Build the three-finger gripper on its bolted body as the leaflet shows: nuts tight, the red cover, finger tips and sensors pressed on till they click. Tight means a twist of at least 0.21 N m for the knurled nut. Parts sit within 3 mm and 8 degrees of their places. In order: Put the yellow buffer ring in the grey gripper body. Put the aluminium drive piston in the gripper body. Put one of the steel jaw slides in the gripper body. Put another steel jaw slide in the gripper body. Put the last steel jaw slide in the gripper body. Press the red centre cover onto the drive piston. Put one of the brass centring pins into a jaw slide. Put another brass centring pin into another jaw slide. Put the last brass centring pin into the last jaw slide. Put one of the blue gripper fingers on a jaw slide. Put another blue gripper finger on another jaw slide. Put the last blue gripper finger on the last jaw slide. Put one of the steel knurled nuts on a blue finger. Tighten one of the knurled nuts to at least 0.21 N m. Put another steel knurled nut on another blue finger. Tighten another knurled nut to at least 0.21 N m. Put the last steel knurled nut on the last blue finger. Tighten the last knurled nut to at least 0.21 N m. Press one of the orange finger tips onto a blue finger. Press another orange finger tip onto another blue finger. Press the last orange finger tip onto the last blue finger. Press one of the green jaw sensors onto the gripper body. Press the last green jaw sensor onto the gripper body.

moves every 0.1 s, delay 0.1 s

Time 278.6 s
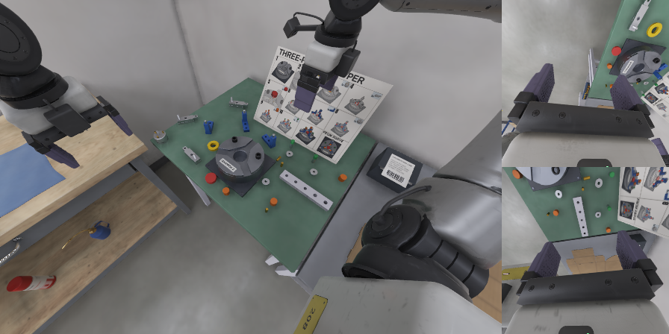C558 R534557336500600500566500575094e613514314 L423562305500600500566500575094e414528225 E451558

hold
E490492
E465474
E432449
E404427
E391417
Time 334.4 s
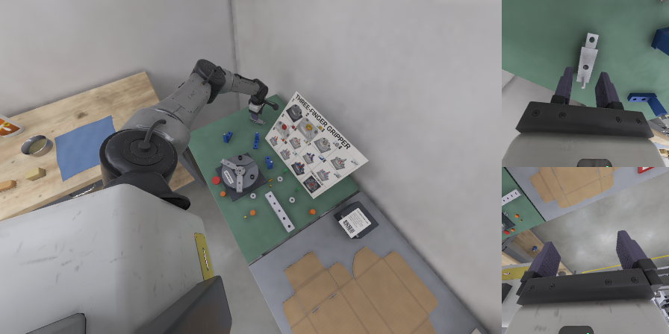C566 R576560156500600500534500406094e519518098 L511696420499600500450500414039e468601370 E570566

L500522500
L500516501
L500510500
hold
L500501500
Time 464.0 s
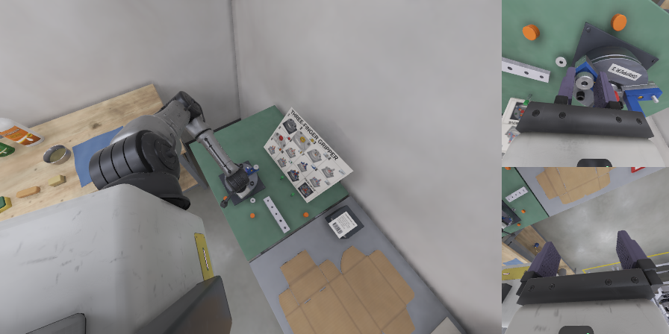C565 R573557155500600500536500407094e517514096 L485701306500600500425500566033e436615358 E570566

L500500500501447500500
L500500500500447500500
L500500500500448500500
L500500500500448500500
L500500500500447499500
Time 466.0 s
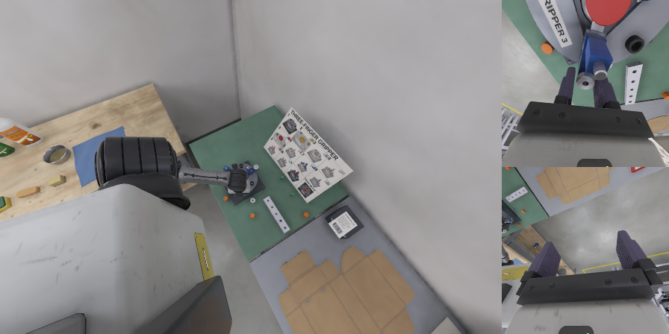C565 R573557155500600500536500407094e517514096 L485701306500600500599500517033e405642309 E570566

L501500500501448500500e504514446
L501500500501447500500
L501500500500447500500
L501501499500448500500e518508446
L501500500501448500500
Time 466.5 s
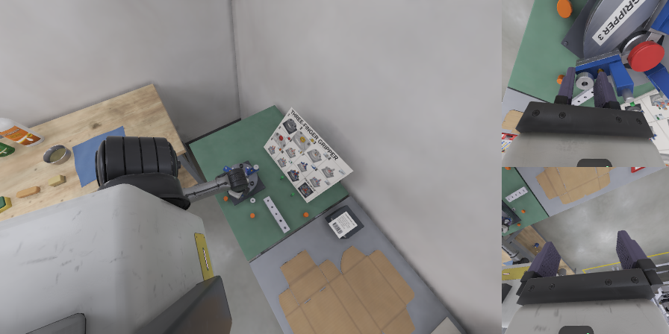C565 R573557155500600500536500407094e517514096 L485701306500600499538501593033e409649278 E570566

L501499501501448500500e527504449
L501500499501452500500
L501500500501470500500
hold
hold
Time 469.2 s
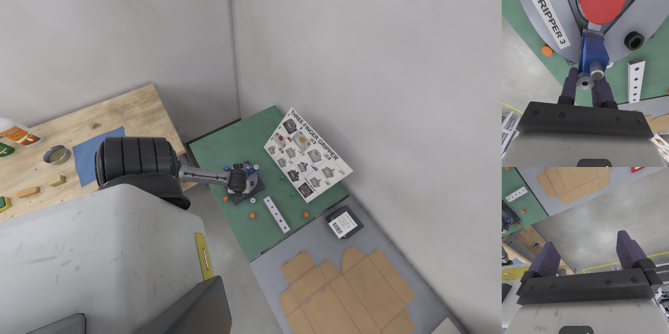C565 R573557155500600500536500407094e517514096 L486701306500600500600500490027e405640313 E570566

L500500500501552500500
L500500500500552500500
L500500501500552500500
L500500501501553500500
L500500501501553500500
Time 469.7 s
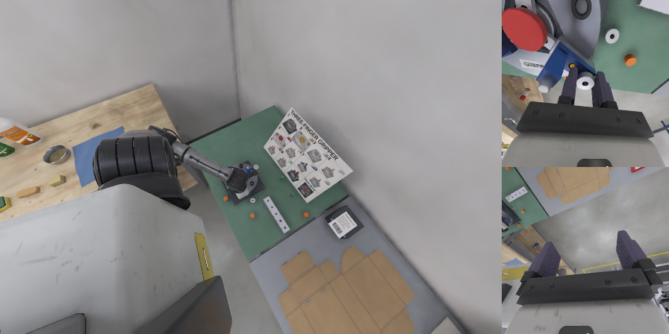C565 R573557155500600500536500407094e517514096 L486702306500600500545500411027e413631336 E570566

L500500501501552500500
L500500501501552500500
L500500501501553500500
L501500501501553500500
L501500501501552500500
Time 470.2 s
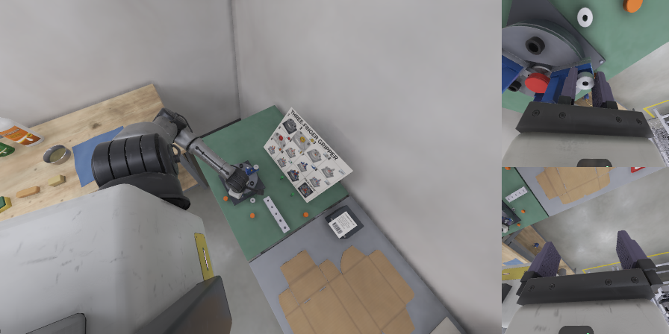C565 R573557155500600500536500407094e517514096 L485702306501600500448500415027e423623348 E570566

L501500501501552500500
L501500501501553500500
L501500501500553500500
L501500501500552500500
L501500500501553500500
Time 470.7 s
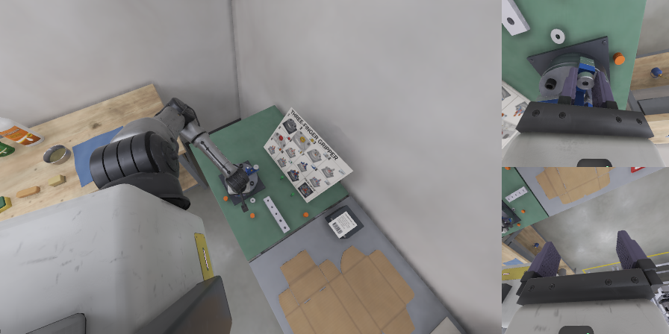C565 R573557155500600500536500407094e517514096 L485702306500600500400500498027e431618355 E570566

L501500500500553500500
L501500500500553500500
L501500500500553499500
L501500500500552499500
L501500500500552500500
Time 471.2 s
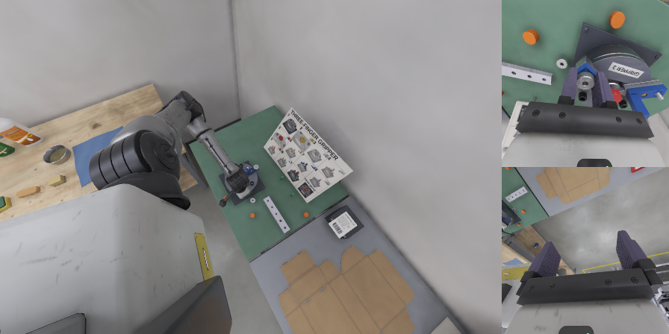C565 R573557155500600500536500407094e517514096 L485702306500600500445500584027e438615359 E570566

L501500500500553500500
L501500500500553499500
L501500500500553500500
L501500500500541500500
L501500500500519500500
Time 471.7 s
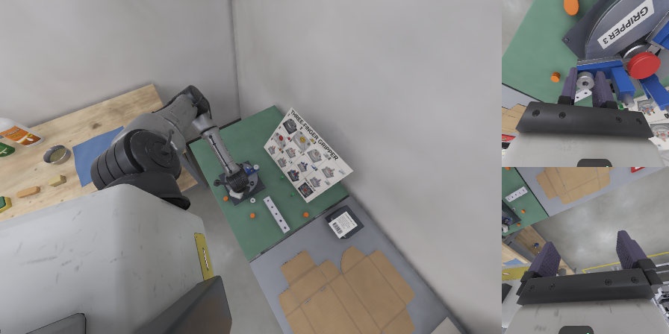C565 R573557155500600500536500407094e517514096 L485702306500600500542500591027e445611362 E570566

hold
hold
L500500500500500500510
L500500500500500500506
hold
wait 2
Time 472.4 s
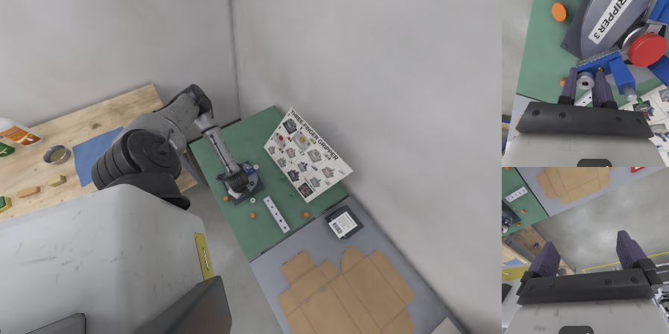C565 R573557155500600500536500407094e517514096 L485702306500600500556500583028e446611362 E570566

hold
L500500500500496500500
L500500499500478500500
L500500500500458500500
L500500500500449499500
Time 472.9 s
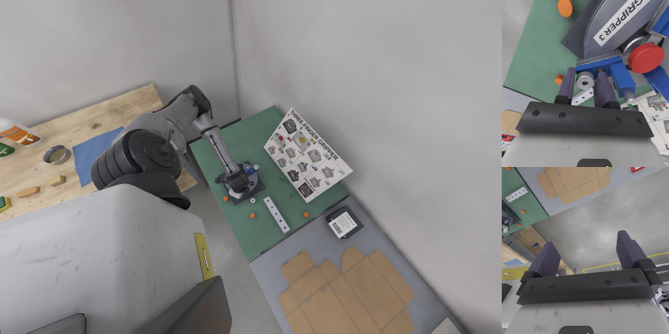C565 R573557155500600500536500407094e517514096 L486702306500600500526500597033e444612361 E570566

L500500500500447499500
L500500500500448500500
L500500500500448500500
L500500500500447500500
L500500499500447500500
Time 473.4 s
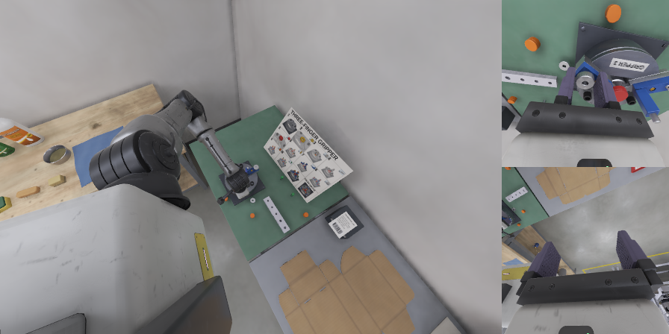C565 R573557155500600500536500407094e517514096 L485702306500600500432500574033e437615358 E570566

L500500500500447500500
L500500500500447500500
L500500500500448500500
L500500500500448499500
L500500500500447499500
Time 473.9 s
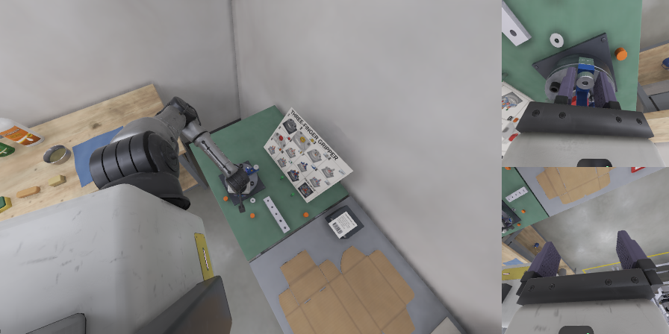C565 R573557155500600500536500407094e517514096 L486702306500600500400500492033e431618355 E570566

L500500500500447500500
L500500500500447500500
L500500500500448500500
L500500500500448500500
L500500500500447500500
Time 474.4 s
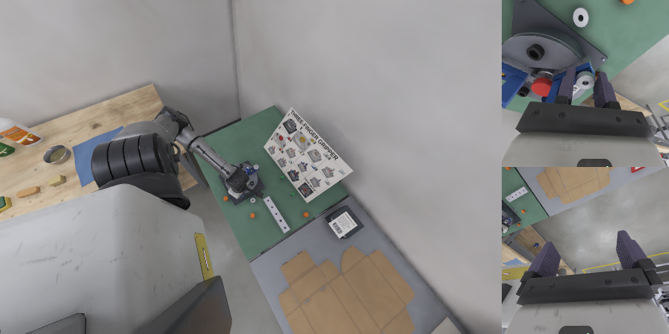C565 R573557155500600500536500407094e517514096 L486702306500600500454500411033e423623349 E570566

L500501499500447500500
L500501500500448500500
L500500500500448500500
L500500500500448500500
L500500499500448500500
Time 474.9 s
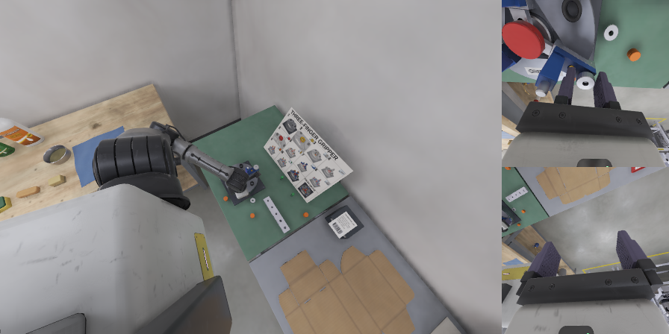C565 R573557155500600500536500407094e517514096 L486702306500600500559500419033e412632334 E570566

L500500500500447500500
L500500500500447500500
L500500500501448500500
L500500499501448500500
L500500499500448500500
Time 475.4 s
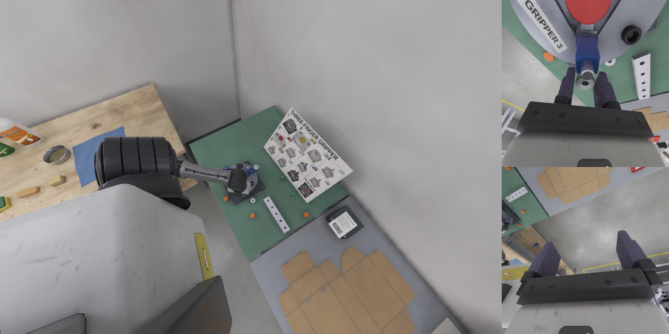C565 R573557155500600500536500407094e517514096 L486702306500600500600500507033e405641310 E570566

L501500500500448500500
L501500500501448500500e503515446
L501500500501448500500
L500500500501447500500e512511444
L501500499500447500500
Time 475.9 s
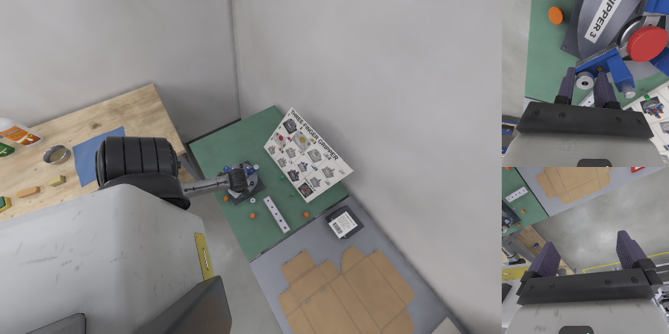C565 R573556155500600500536500407094e517514096 L485701307500600500556500583033e407648286 E570566

L501500499500448500500e522506446
L502500500501448500500
L501500500501452500500e528502454
L501500499501470500500
L501500501501490500500
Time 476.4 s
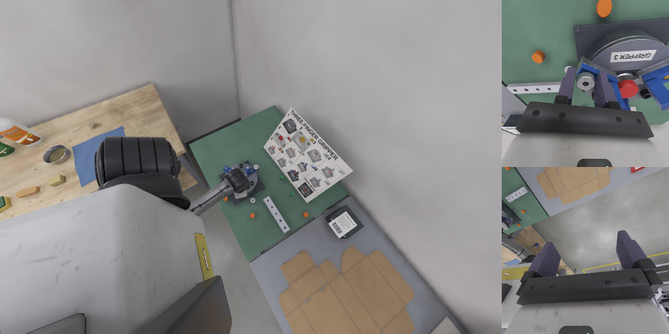C565 R573557155500600500536500407094e517514096 L485702306500600500464500593033e421651255 E570566

hold
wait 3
L500500500500500500480
hold
hold
hold
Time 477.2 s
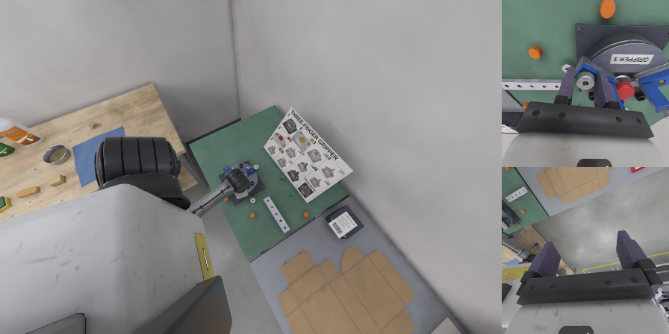C565 R573557155500600500536500407094e517514096 L486702306500600500463500593033e422651255 E570566

hold
hold
L500500500500512500500
L500500500500534500500e487500518
L500500500500548500500
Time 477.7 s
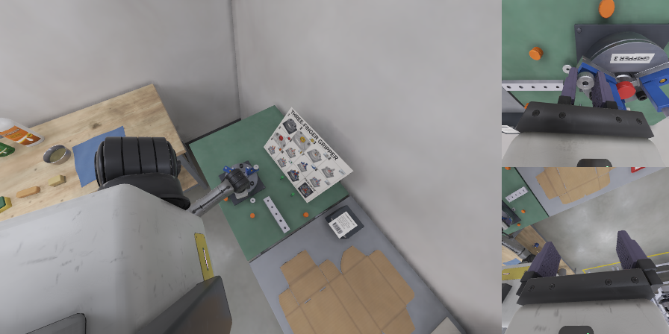C565 R573556155500600500536500407094e517514096 L486702306500600500477500597026e419651259 E570566

L500500500500552500500
L500500500500553500500e475495552
L500500500500553500500
L500500501500552500500e483490557
L500500500500552500500
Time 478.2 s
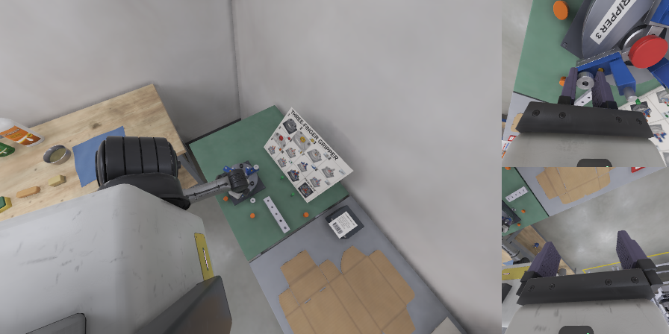C565 R573556155500600500536500407094e517514096 L486702306500600500569500572026e407648286 E570566

L500500500500553500500
L500500500500553500500e498485557
L500500500500552500500
L500500501500552500500
L501500500500552500500
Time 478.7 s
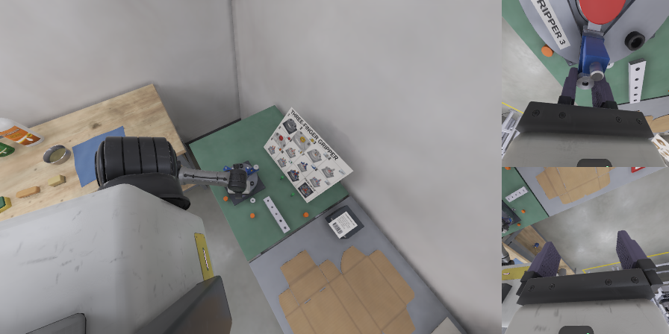C565 R573556155500600500536500407094e517514096 L485702306500600500599500490026e405641311 E570566

L501500500501553500500
L501500500501553500500
L501500501500552500500
L501500501500552500500
L501500500500552500500
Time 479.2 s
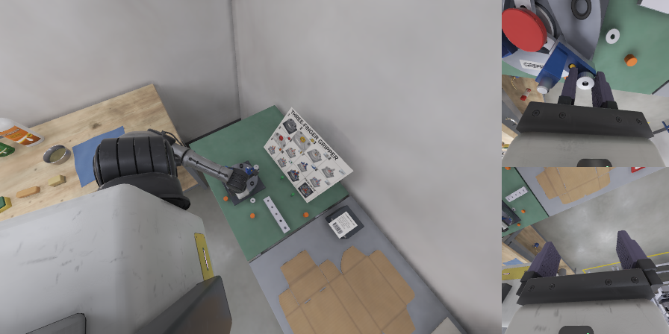C565 R573556155500600500536500407094e517514096 L485702306500600500545500410026e412632334 E570566

L501500500500553500500
L501500500500553500500
L501500500501552500500
L501500500501552500500
L501500501500553500500
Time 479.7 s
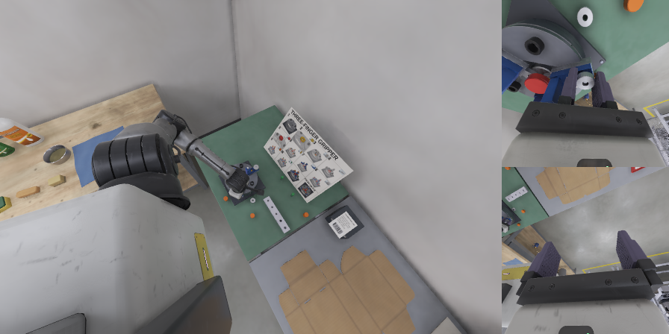C565 R573556155500600500536500407094e517514096 L485702306500600500448500414026e422624347 E570566

L501500501500553500500
L501500500501552500500
L501500500501552500500
L501500500500553500500
L501500500500553500500
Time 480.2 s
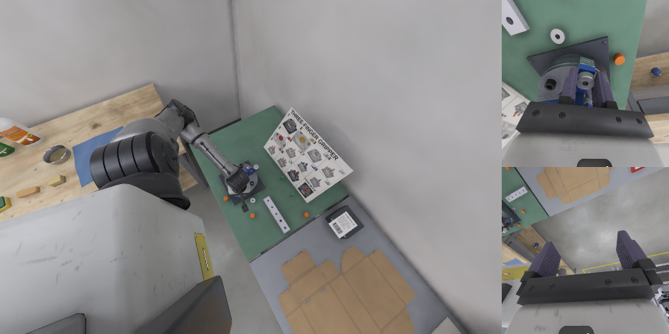C565 R573556155500600500536500407094e517514096 L485702306500600500400500508026e432618355 E570566

L501500500500553499500
L501500500500553499500
L501500500500552500500
L501500500500552500500
L500500500500553500500
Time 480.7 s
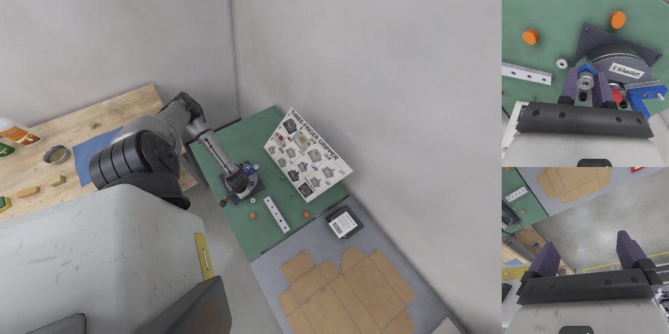C565 R573556155500600500536500407094e517514096 L486702306500600500445500584026e437615358 E570566

L500500500500553500500
L500500500500553500500
L500500500500553500500e516491506
L500500500500540500500
L501500500500519500500
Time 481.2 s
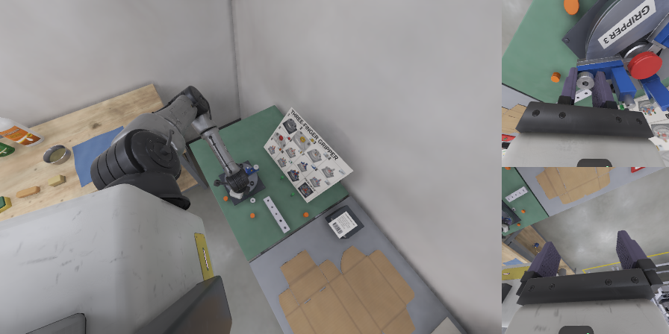C565 R573556155500600500536500407094e517514096 L485702306500600500542500591026e445611361 E570566

hold
hold
L500500500500500500510
L500500500500500500506
hold
hold
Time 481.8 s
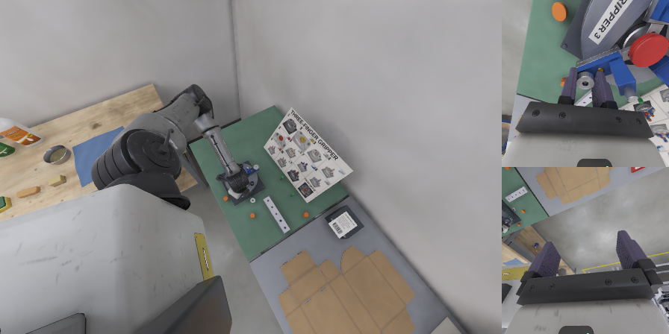C565 R573557155500600500536500407094e517514096 L486702306500600500557500582026e446611362 E570566

hold
hold
L500500500500496500500
L500500500500479500500
L500500500500460500500
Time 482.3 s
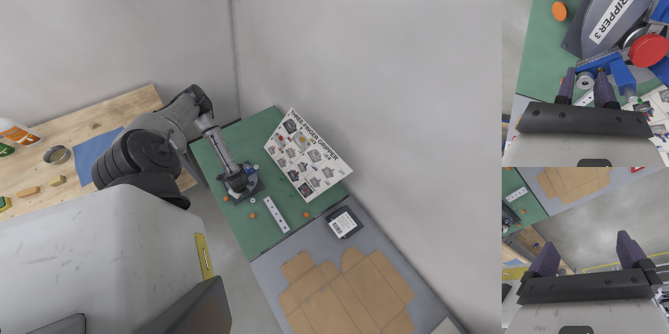C565 R573557155500600500536500407094e517514096 L486702306500600500554500584032e446611362 E570566

L500500500500451500500
L500500500500450500500
L500500500500450500500
L500500500500450500500
L500500500500450500500
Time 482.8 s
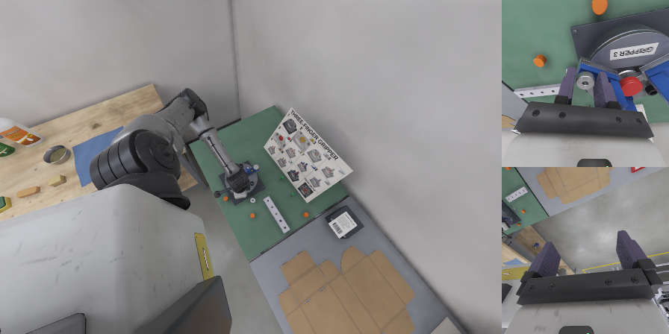C565 R573557155500600500536500407094e517514096 L486702306500600500471500596032e440614360 E570566

L500500500500450500500
L500500500501450500500
L500500500501450500500
L500500500500450499500
L500500500500450499500
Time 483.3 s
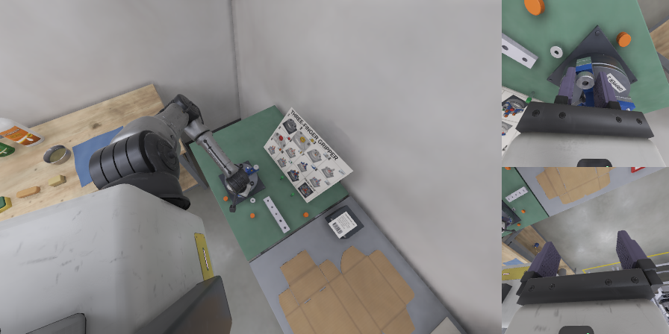C565 R573557155500600500536500407094e517514096 L486702306500600500405500531032e434617356 E570566

L500500500500450500500
L500500500500450500500
L500500500500450500500
L500500500500449500500
L500500500500449500500
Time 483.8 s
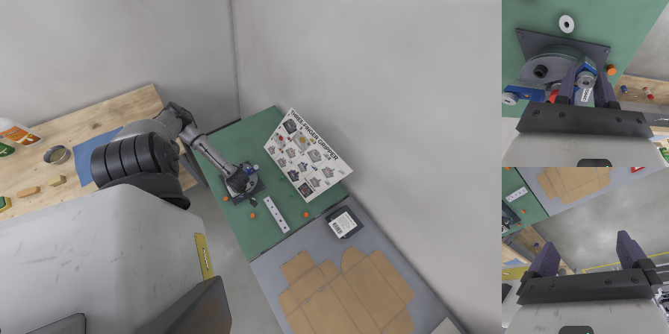C565 R573557155500600500536500407094e517514096 L486702306500600500426500432032e425623350 E570566

L500500500500450500500
L500500499500450500500
L500500500500450500500
L500500500500450500500
L500500500500454500500
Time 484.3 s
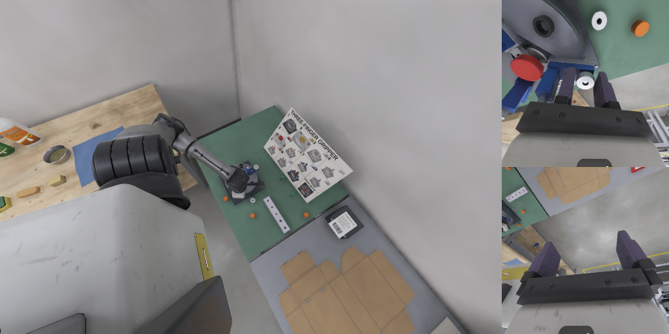C565 R573557155500600500536500407094e517514096 L486702306500600500514500401032e417629340 E570566

L500501500500472500500
L500500500501490500500
hold
hold
L500501500500501499480
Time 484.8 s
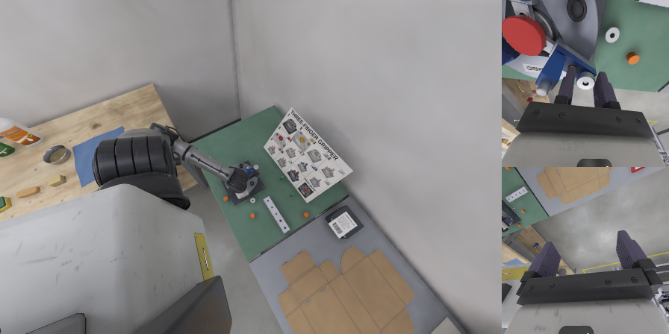C565 R573557155500600500536500407094e517514096 L486702306500600501547501412032e414631336 E570566

L500500500
hold
L500500500
hold
hold
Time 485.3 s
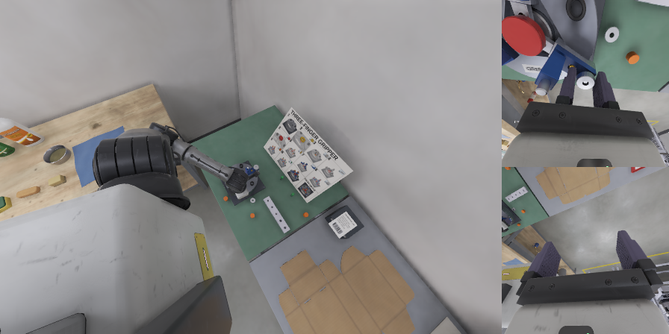C565 R573557155500600500536500407094e517514096 L486702306501600500547500412027e414630336 E570566

L500500500500503501500
L500500500500521501500
L500500500500541500500
L500500500500549500500
L500500500500550500500
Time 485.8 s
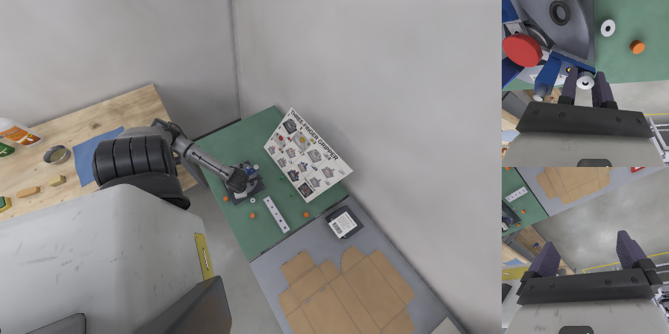C565 R573557155500600500536500407094e517514096 L486702306500600500517500401027e417628341 E570566

L500500500500550500500
L500500500501550500500
L500500500501550501500
L500500500501550501500
L500500500500550500500
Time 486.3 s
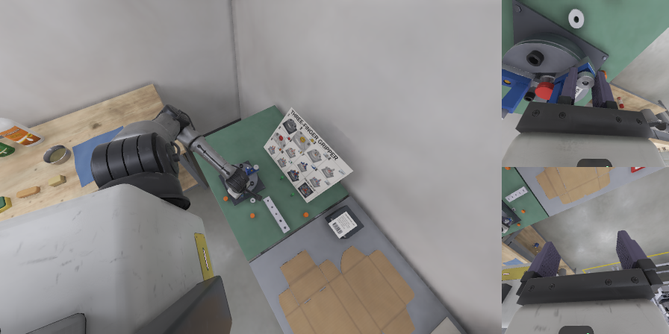C565 R573557155500600500536500407094e517514096 L486702306500600500422500437027e427621352 E570566

L500500500500550500500
L501500500500550500500
L501500500500550500500
L501500500500550500500
L501500500500550500500
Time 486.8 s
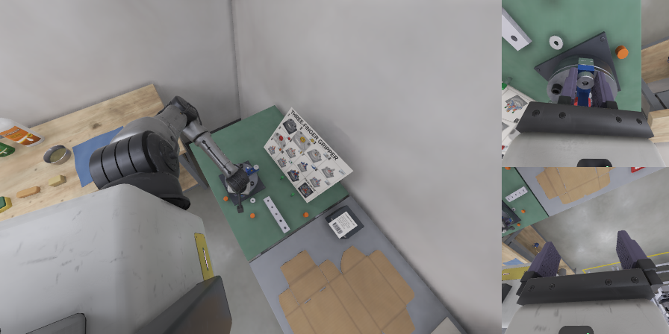C565 R573557155500600500536500407094e517514096 L485702306500600500402500518027e433618356 E570566

L500500500500550499500
L500500500500550499500
L500500500500550500500
L501500500500550500500
L500500500500550500500
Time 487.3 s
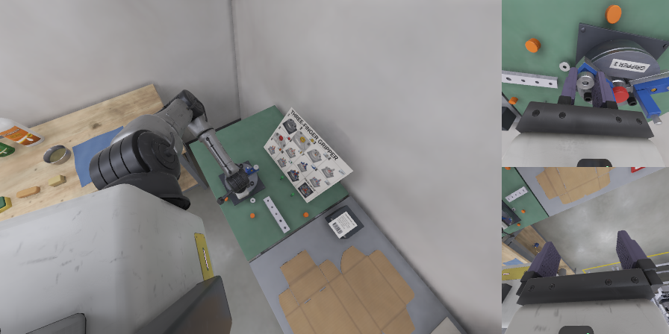C565 R573557155500600500536500407094e517514096 L485702306500600500467500594027e441614360 E570566

L500500500500551500500
L501500500500551500500
L501500500500547500500
L500500500500530500500
hold
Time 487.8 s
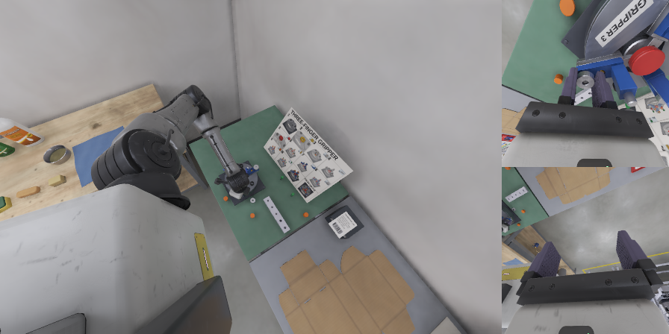C565 R573557155500600500536500407094e517514096 L486702306500600500551500586026e446611362 E570566

hold
hold
L500500501500502500510
hold
hold
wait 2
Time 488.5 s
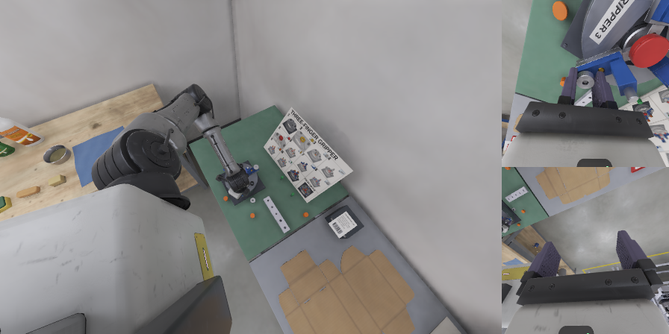C565 R573557155500600500536500407094e517514096 L486702307500600500556500583035e446611362 E570566

hold
hold
hold
L500490499
L501480499
L506474499500499500500
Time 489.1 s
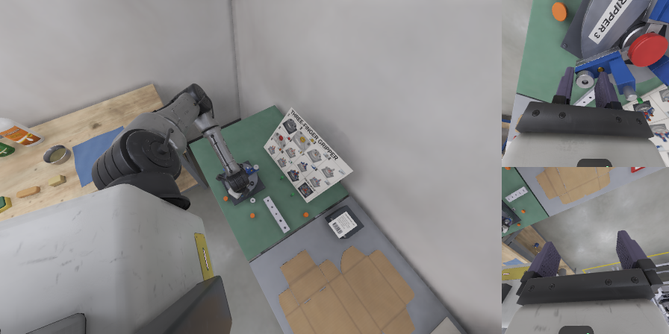C565 R573557155500600500536500407094e517514096 L486699306500600500556500583036e446609363 E570566

L514476496500498500500
L524494492500498500500
L531515489500498500500
L528530490500498500500
L521537493500498500500
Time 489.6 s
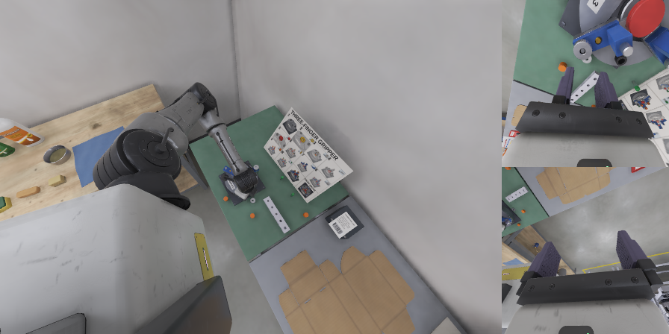C565 R573557155500600500536500407094e517514096 L497697303500600500554500584036e455614360 E570566

L514540496
L509538497
L504531499
L501522500
L501511500
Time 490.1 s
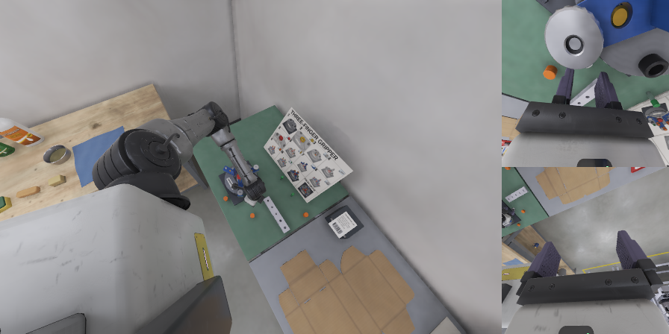C565 R573557155500600500536500407094e517514096 L503716301500600500552500585036e461624353 E570566

hold
L500500501500499500500
hold
hold
hold
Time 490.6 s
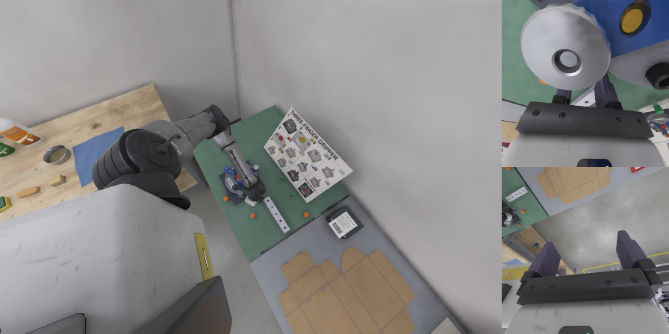C565 R573557155500600500536500407094e517514096 L503718301500600500552500586036e461624352 E570566

L499501500
L499506500
L500511500
L500513500
L500514500
L500511500
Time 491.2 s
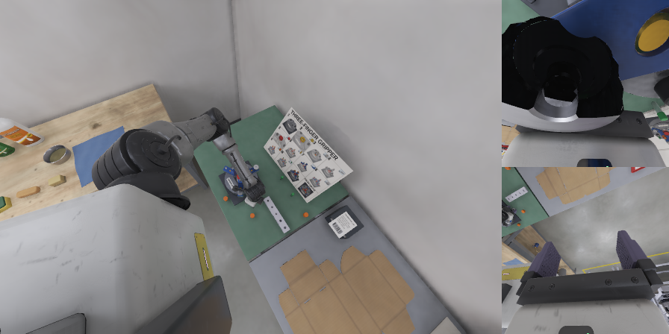C565 R573557155500600500536500407094e517514096 L503723301500600500552500586036e461626351 E570566

L500507500
L500504500
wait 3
L500500500500500500477
hold
hold
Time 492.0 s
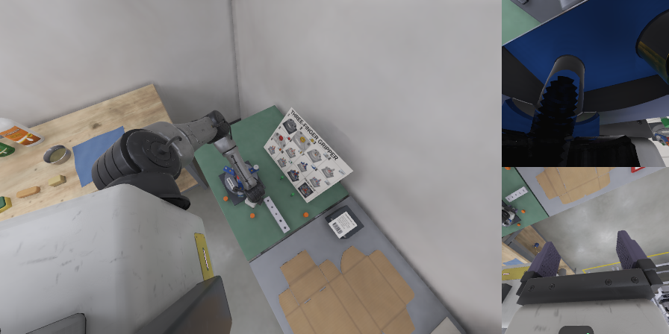C565 R573557155500600500536500407094e517514096 L503726301500600500552500586036e462628349 E570566

hold
hold
hold
hold
hold
L500488500
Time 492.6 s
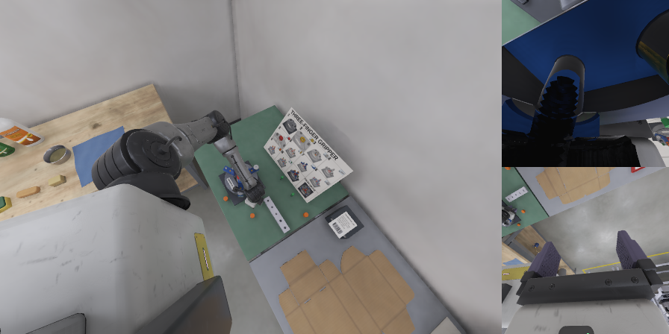C565 R573557155500600500536500407094e517514096 L503726301500600500552500586026e462628349 E570566

L500475501500499500500
L499464503500494500500
L497457503500487500500
L494454505500478500500
L492455508500470500500
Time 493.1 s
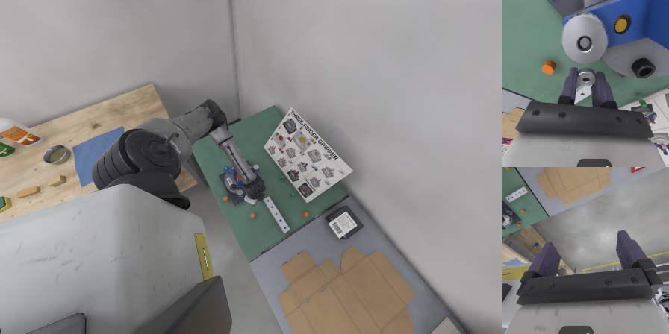C565 R573557155500600500536500407094e517514096 L501706303501600500534500594026e456619357 E570566

L490460510500462500500
L489465510500457500500
L489470511500454501500
L489475512500453501500
L488479512500453500500
